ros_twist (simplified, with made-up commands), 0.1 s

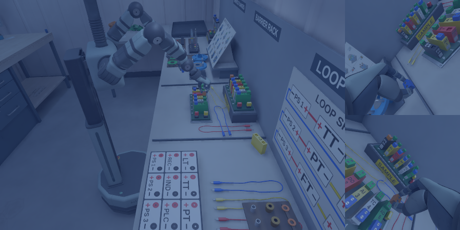R 569 -232 161, 0 -1 -100, 95 -32 1, 8, tips 14 24 104, 14 51 106, 5 38 53, -9 36 47. L 559 125 158, 0 -1 -100, -95 32 0, 9, tips 13 -23 104, 13 -50 105, 5 -38 53, -8 -36 47. Base. Camera 123 -1223 796, 19 78 -59, 96 -28 -7

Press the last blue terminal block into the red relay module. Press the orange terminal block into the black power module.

right_twist: {linear: {x: -0.003, y: -0.010, z: 0.001}, angular: {x: 0.00, y: 0.00, z: 0.00}}
right_gripper: {position: 0.000}
right_thumb: {thumb_x: 0.000, thumb_y: 0.000, thumb_z: 0.000}
right_index: {index_x: 0.000, index_y: 0.000, index_z: 0.000}
right_middle: {middle_x: 0.000, middle_y: 0.000, middle_z: 0.000}
right_ring: {ring_x: 0.000, ring_y: 0.000, ring_z: 0.000}
left_twist: {linear: {x: -0.004, y: -0.010, z: 0.003}, angular: {x: 0.00, y: 0.00, z: 0.00}}
left_gripper: {position: 0.000}
left_thumb: {thumb_x: 0.000, thumb_y: 0.000, thumb_z: 0.000}
left_index: {index_x: 0.000, index_y: 0.000, index_z: 0.000}
left_middle: {middle_x: 0.000, middle_y: 0.000, middle_z: 0.000}
left_ring: {ring_x: 0.000, ring_y: 0.000, ring_z: 0.000}
cmd_vel: {linear: {x: -0.001, y: -0.005}, angular: {z: -0.01}}
